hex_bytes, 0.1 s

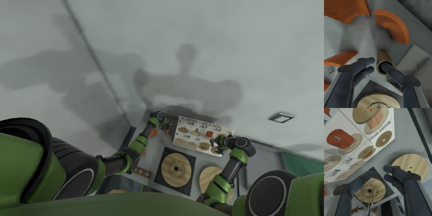R 370 804 208, 0 100 0, 66 0 -75, 24, tips 0 -21 145, 12 20 147, -12 20 147. L 27 932 415, 0 100 0, 99 0 17, 16, tips 0 17 145, 12 -16 147, -12 -16 147. Base. Camera 1033, 0 83 56, 100 0 0

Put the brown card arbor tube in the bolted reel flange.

800800800800800800D028008008008008008008008008008017FB804800800800DF4800800800800800800800800800800800800
